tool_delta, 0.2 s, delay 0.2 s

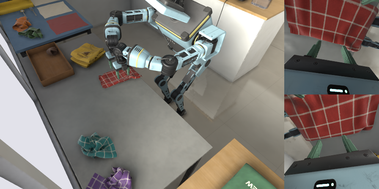R -192 896 1050, -1 100 1, -85 -1 -52, 66. L -131 896 944, 1 100 0, 86 0 52, 66. Base. Camera 954, 0 76 65, 100 0 0

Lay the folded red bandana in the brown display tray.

R504498531 L506503531500500500500 B500500500
